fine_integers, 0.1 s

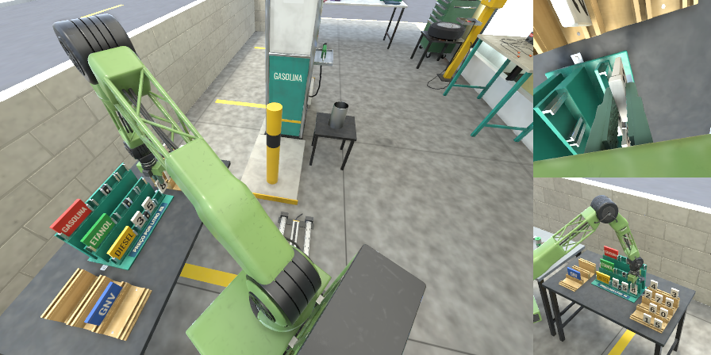R 856 -30 135, 0 0 -100, -88 -48 0, 12. Base. Camera -8 136 966, 44 -50 -75, -75 -66 0
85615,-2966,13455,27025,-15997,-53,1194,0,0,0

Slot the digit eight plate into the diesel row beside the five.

87049,442,13151,27042,-16014,-53,702,2,-1,-2
